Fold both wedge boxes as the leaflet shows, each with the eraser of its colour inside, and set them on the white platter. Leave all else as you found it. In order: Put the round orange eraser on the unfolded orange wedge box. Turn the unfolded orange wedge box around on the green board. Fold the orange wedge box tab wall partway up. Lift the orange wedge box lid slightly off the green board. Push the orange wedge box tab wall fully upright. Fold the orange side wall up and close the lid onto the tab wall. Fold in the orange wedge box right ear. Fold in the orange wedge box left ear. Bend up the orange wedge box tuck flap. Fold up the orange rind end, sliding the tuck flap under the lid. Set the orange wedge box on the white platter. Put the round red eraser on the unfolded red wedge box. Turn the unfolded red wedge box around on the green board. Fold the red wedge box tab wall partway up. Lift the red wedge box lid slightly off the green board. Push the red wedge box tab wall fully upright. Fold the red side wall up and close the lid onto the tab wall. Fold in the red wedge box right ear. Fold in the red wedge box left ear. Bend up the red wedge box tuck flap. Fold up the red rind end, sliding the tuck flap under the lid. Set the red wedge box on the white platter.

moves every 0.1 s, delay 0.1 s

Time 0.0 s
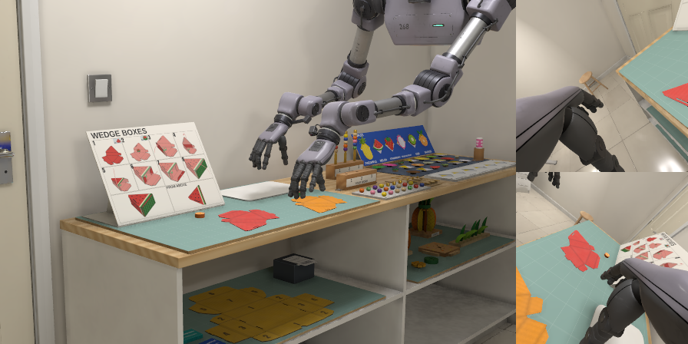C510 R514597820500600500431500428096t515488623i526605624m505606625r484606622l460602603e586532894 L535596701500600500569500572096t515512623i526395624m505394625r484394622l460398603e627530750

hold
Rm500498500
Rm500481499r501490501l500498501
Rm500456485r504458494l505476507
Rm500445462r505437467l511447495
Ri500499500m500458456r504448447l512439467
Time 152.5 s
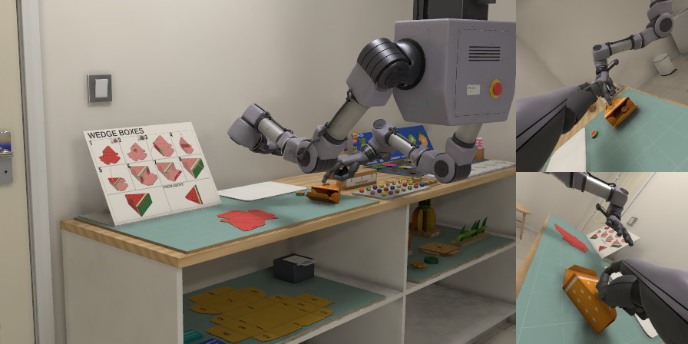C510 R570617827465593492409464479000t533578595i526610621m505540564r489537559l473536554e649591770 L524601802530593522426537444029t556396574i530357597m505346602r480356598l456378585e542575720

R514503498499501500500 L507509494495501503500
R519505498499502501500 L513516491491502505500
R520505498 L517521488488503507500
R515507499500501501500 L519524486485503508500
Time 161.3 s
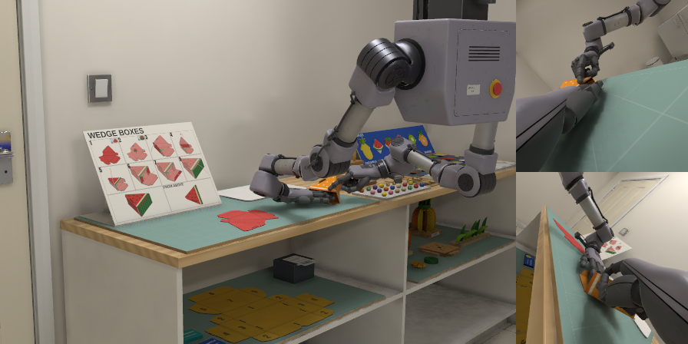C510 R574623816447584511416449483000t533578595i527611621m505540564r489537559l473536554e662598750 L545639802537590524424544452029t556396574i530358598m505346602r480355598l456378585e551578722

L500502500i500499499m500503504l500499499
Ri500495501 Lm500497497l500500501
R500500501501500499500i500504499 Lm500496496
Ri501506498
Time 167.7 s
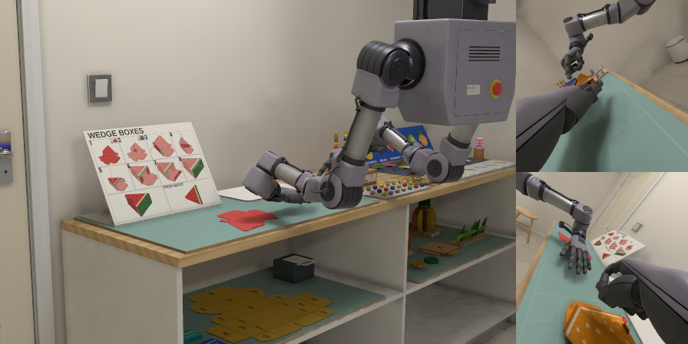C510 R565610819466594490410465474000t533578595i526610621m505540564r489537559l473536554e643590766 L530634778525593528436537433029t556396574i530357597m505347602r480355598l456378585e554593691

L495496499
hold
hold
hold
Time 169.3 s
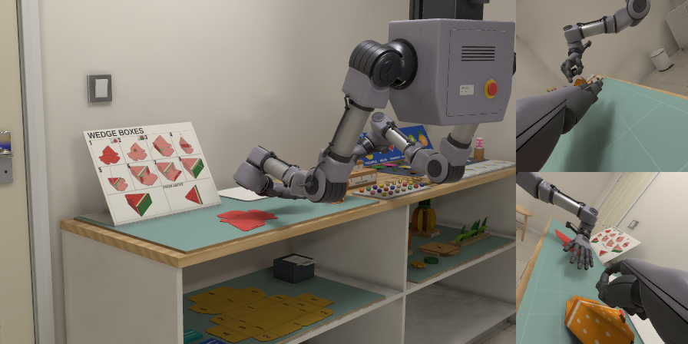C510 R568610822465594493409465480000t533578595i526610621m505540564r489537559l473536554e642590764 L528632783529593524427538443029t556396574i530357597m505347602r480355598l456378585e546591697

B516536434
B516535436
B513530444
B509523458
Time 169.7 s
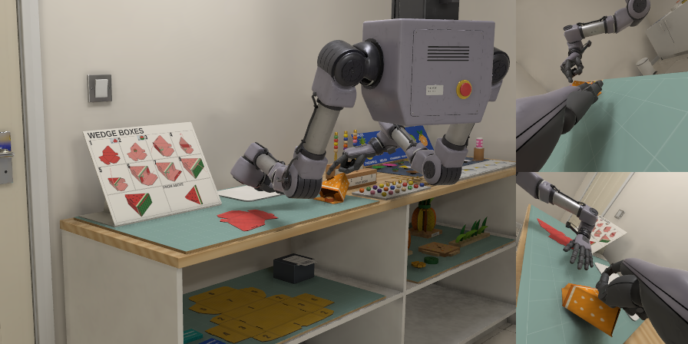C510 R576610828464593499407464497000t533578595i526610621m505540564r489537559l473536554e639590758 L529631797533593518418537457029t556396574i530357597m505347602r480355598l456378585e531591709

B505513476
hold
hold
hold
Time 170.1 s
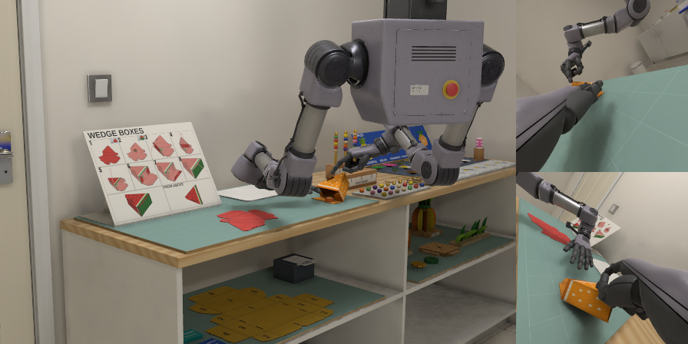C510 R579610830465594501407465503000t533578595i526610621m505540564r489537559l473536554e637590755 L531631801534593516415537463029t556396574i530357597m505347602r480355598l456378585e525591715

hold
hold
hold
hold
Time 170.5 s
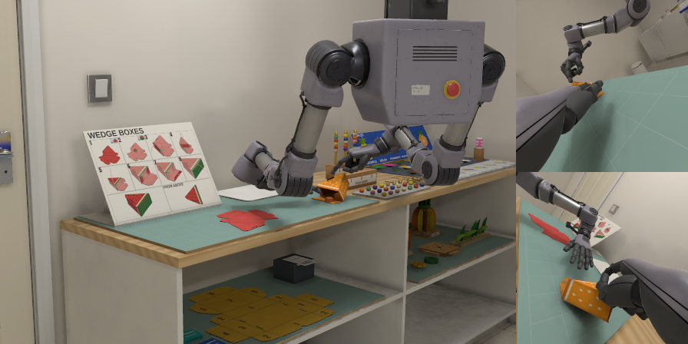C510 R579610830465594501406465503000t533578595i526610621m505540564r489537559l473536554e637590755 L531631801534593516415538462029t556396574i530357597m505347602r480355598l456378585e526591715

R499507498500501501500 L499506501500502500500
R498514497 L497511503500504500500
R499516497500501502500 L497513504500505500500
R500513499 L497513504500505500500
R503511501500501501500 L497514503499504500500
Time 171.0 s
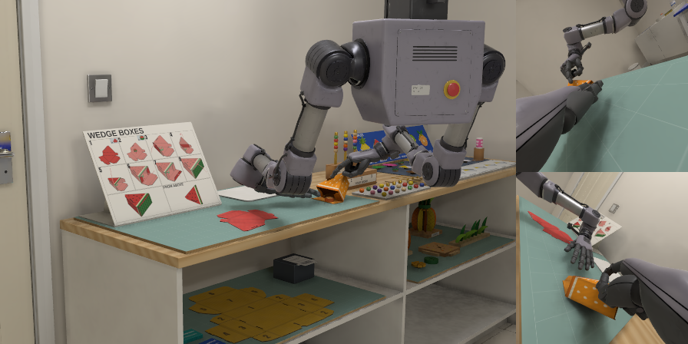C510 R579614829463593502407463504000t533578595i526610621m505540564r489537559l473536554e637591753 L530635802535593514414538466029t556396574i530357597m505347602r480355598l456378585e525589718

R505508503 L497512503499504500500
R507505504 L498507502
R508503506 L500503501
R508503506
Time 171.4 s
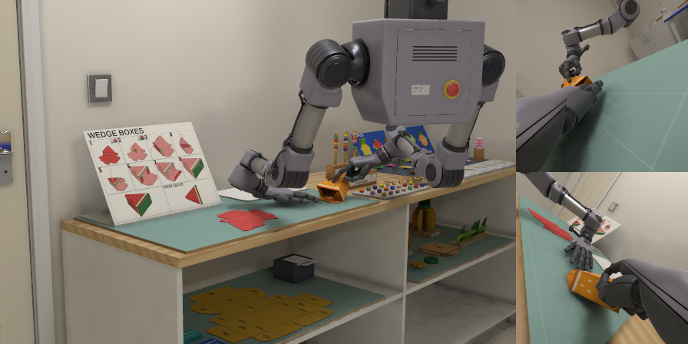C510 R581618830462593502407462504000t533578595i526610621m505540564r489537559l473536554e640592754 L529640803536593512412538471029t556396574i530357597m505347602r480355598l456378585e524587724

R508503505
R507503505
R507504505
R507506505 L505500503
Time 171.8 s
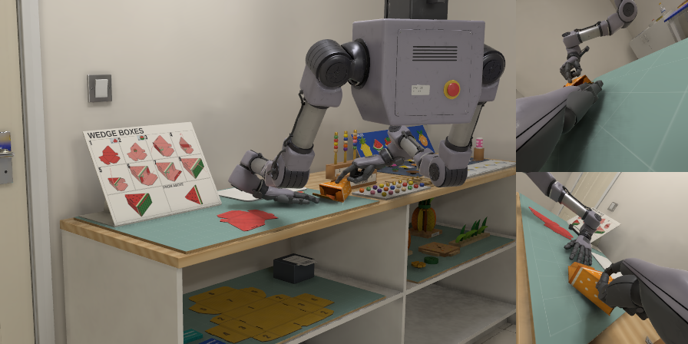C510 R584619832462593502407462504000t533578595i526610621m505540564r489537559l473536554e643591755 L529640803536593512412538471029t556396574i530357597m505347602r480355598l456378585e524587724

R506506504 L510500507
R504503503 L512500509
L511500508
L509500506
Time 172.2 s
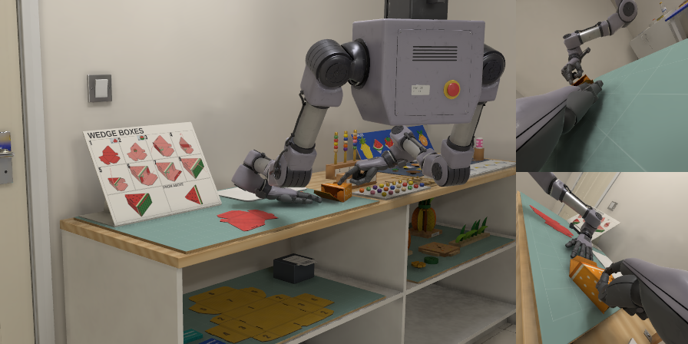C510 R586621834462593502408462504000t533578595i527612621m505540564r489537559l473536554e645591757 L532640806536593512412538471029t556396574i530357597m505347602r480355598l456378585e526586726

L508500505
Ri500498500 L507499505
R500500500 L506499504
R499496499i500497501 L503499503
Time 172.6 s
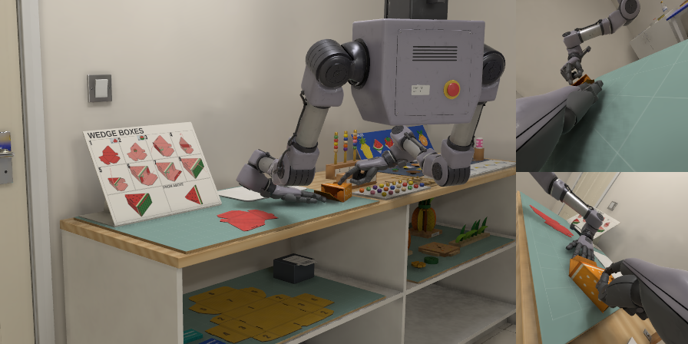C510 R586621834462593502408462504000t533578595i527611621m505540564r489537559l473536554e645591757 L536640808536593512412537471029t556396574i530357597m505347602r480355598l456378585e529586728

R497492498
R493493495i500499501
R489497493i500501500
R489502492 L500500499
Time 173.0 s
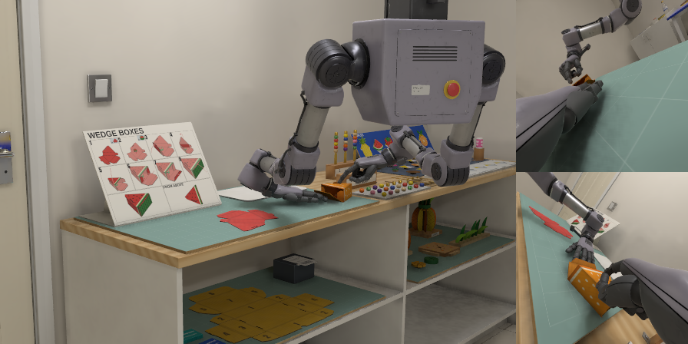C510 R584619833462593502407462504000t533578595i526609622m505540564r489537559l473536554e643591755 L537640809536593512412537471029t556396574i530357597m505347602r480355598l456378585e529586728

R491504494
R495505496
R498506499
R500505500
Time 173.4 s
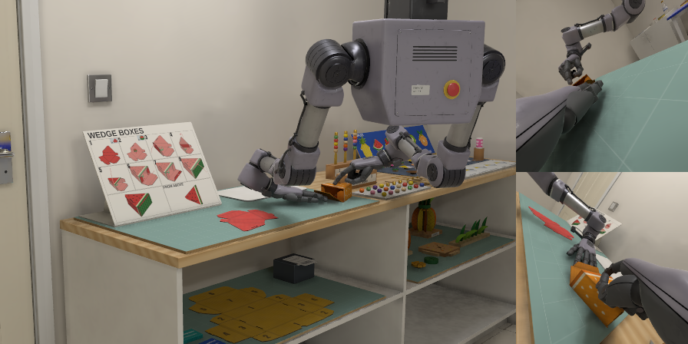C510 R581620830462593502407462504000t533578595i526610622m505540564r489537559l473536554e640592754 L537640809536593512412537471029t556396574i530357597m505347602r480355598l456378585e529586728

hold
hold
hold
R500504500500499499500i500498500 L502500499500499500500
R501507501500498499500 L504500497500498500500
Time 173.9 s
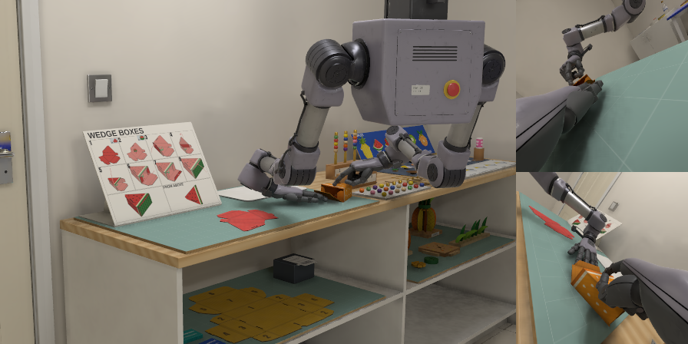C510 R581621830462593502408462504000t533578595i527611621m505540564r489537559l473536554e641592754 L537640809536593512412538471029t556396574i530357597m505347602r480355598l456378585e529586728

R501509501500497500500i500497501 L506500496500497500500
R501510500500497499500i500497501 L506499496500497500500
Ri500496502 L504497498
L503495500m500499499
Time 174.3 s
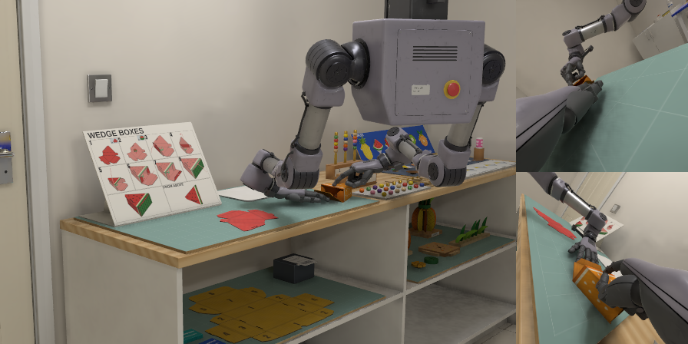C510 R582623831461592501408461501000t533578595i527617618m505540564r489537559l473536554e642591756 L539639808535593513413537467029t556396574i530357597m505347603r480355598l456378585e531588724

Ri499492504 L502494501
Ri499491504 L502494501
Ri499490505 L502494501m500498498
Ri499489505 L502493502m500498497
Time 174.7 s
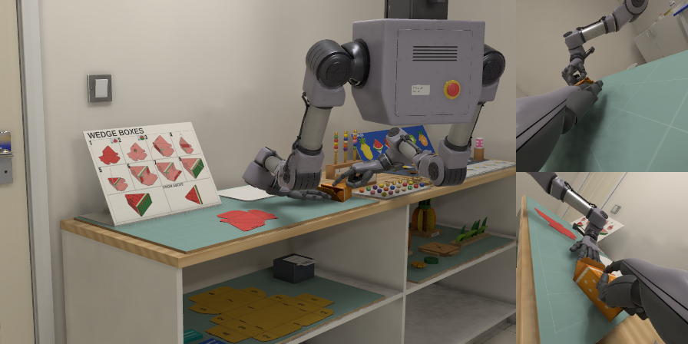C510 R582623831461592501408461501000t533578595i527617618m505540564r489537559l473536554e642591756 L540637808535593513413537467028t556396574i530357597m505348604r480356598l456378585e532588725

R499506498i499488505 L502493502
Ri499487505 L502494501
Ri499486505 Lm500497496
Ri498485506 L500499500m500496496
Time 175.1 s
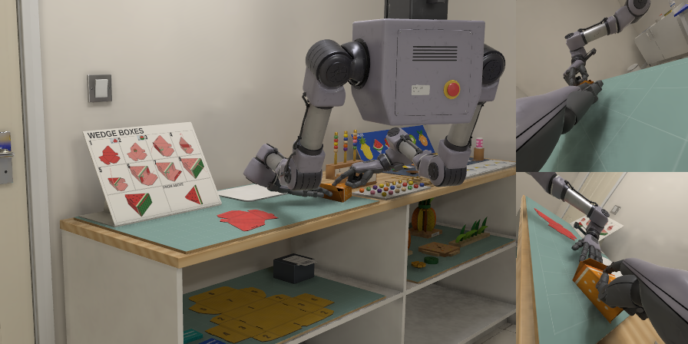C510 R581623831460592501408460501000t533578595i527616619m505540564r489537559l473536554e642591756 L541635809535593513413537467028t556396574i530357597m505348604r480356598l456378585e533588725

Ri498485506
Ri498484506
Ri498483506
Ri498482506 Lm500498497
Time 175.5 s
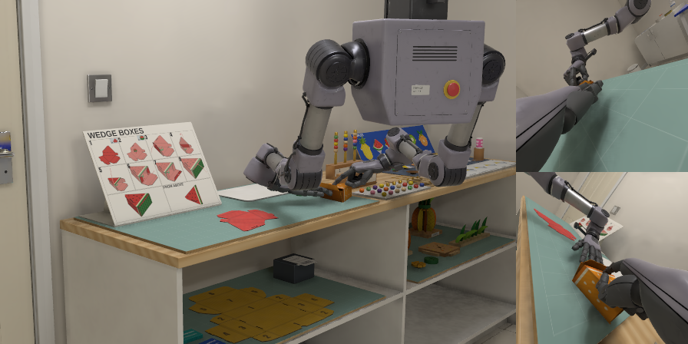C510 R581623831460592501408460501000t533578595i527615619m505540564r489537559l473536554e642591756 L541635809535593513413537467029t556396574i530357597m505347602r480356598l456378585e533588725

Ri498481506
L503499501
Ri498480506 L505499504
Ri498480506 L506499505
Ri498479506 L505500503
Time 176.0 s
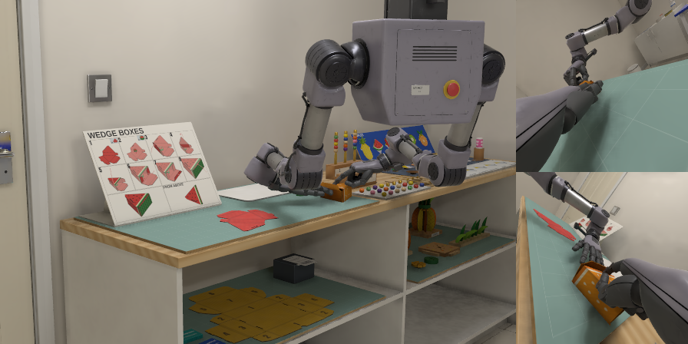C510 R581623831459591501409459501000t533578595i527614620m505540564r489537559l473536554e642591756 L542634810535593513413537467029t556396574i530357597m505346601r480356598l456378585e534588726

Ri498478506 L500502498
L495505494
Ri498477506 L492508492m500499499
R502507498 L492509493
